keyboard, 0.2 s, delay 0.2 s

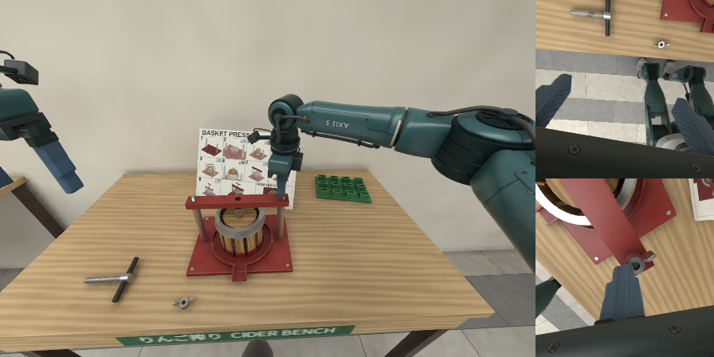R 37 320 418, -1 100 4, 29 -4 96, 0. L -340 162 231, 1 100 -1, 99 -1 -11, 110. Base. Head -2 34. Camera 552, 0 56 83, 100 0 0

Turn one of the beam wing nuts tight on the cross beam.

R> a2 w18 e1 B 0 0 0.1
